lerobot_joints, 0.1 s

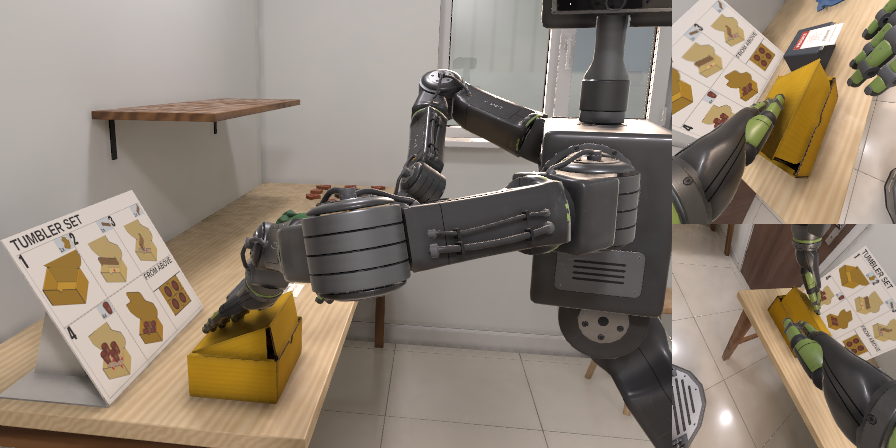R joints 113 27 -124 132 52 -47 82, 355 -22 120, -5 -4 -100, 75 65 -6, 30, tips 56 103 74, 27 143 96, 5 153 102, -17 144 99, -40 123 85. L joints 88 51 -104 105 71 -42 35, 498 154 80, -10 -7 -99, -86 50 5, 30, tips 56 -104 74, 27 -144 97, 4 -153 102, -18 -145 97, -40 -123 85. Torso joints 408. Base. Camera 103 972 507, 31 -92 -24, -95 -32 1
{"right_j1.pos": 113.2, "right_j2.pos": 26.9, "right_j3.pos": -124.2, "right_j4.pos": 131.8, "right_j5.pos": 51.7, "right_j6.pos": -46.9, "right_j7.pos": 81.7, "right_grip.pos": 31, "right_thumb_x.pos": 56.0, "right_thumb_y.pos": 103.4, "right_thumb_z.pos": 74.0, "right_index_x.pos": 27.0, "right_index_y.pos": 143.5, "right_index_z.pos": 96.3, "right_middle_x.pos": 4.7, "right_middle_y.pos": 152.9, "right_middle_z.pos": 102.4, "right_ring_x.pos": -17.3, "right_ring_y.pos": 143.8, "right_ring_z.pos": 99.2, "right_little_x.pos": -40.0, "right_little_y.pos": 123.0, "right_little_z.pos": 85.2, "left_j1.pos": 88.2, "left_j2.pos": 50.9, "left_j3.pos": -104.4, "left_j4.pos": 105.3, "left_j5.pos": 70.9, "left_j6.pos": -42.1, "left_j7.pos": 34.7, "left_grip.pos": 31, "left_thumb_x.pos": 55.8, "left_thumb_y.pos": -103.9, "left_thumb_z.pos": 74.1, "left_index_x.pos": 26.6, "left_index_y.pos": -143.8, "left_index_z.pos": 96.8, "left_middle_x.pos": 4.3, "left_middle_y.pos": -152.9, "left_middle_z.pos": 102.2, "left_ring_x.pos": -17.6, "left_ring_y.pos": -144.7, "left_ring_z.pos": 97.2, "left_little_x.pos": -40.1, "left_little_y.pos": -123.0, "left_little_z.pos": 85.4, "t1.pos": 408.5, "forward.pos": 0.0, "left.pos": 0.0, "turn_left.pos": 0.0}

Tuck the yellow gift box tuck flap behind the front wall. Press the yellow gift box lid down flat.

{"right_j1.pos": 113.3, "right_j2.pos": 26.8, "right_j3.pos": -124.2, "right_j4.pos": 131.6, "right_j5.pos": 51.9, "right_j6.pos": -46.8, "right_j7.pos": 81.6, "right_grip.pos": 31, "right_thumb_x.pos": 56.0, "right_thumb_y.pos": 103.5, "right_thumb_z.pos": 73.9, "right_index_x.pos": 26.9, "right_index_y.pos": 143.4, "right_index_z.pos": 96.3, "right_middle_x.pos": 5.2, "right_middle_y.pos": 153.0, "right_middle_z.pos": 102.7, "right_ring_x.pos": -17.4, "right_ring_y.pos": 145.2, "right_ring_z.pos": 96.8, "right_little_x.pos": -40.0, "right_little_y.pos": 122.5, "right_little_z.pos": 85.4, "left_j1.pos": 87.3, "left_j2.pos": 51.0, "left_j3.pos": -105.0, "left_j4.pos": 104.8, "left_j5.pos": 70.3, "left_j6.pos": -41.1, "left_j7.pos": 32.8, "left_grip.pos": 27, "left_thumb_x.pos": 55.8, "left_thumb_y.pos": -103.5, "left_thumb_z.pos": 74.2, "left_index_x.pos": 27.6, "left_index_y.pos": -141.8, "left_index_z.pos": 98.8, "left_middle_x.pos": 4.1, "left_middle_y.pos": -150.1, "left_middle_z.pos": 105.7, "left_ring_x.pos": -17.8, "left_ring_y.pos": -144.4, "left_ring_z.pos": 97.4, "left_little_x.pos": -40.0, "left_little_y.pos": -122.1, "left_little_z.pos": 86.2, "t1.pos": 408.3, "forward.pos": 0.1, "left.pos": -0.2, "turn_left.pos": 0.0}
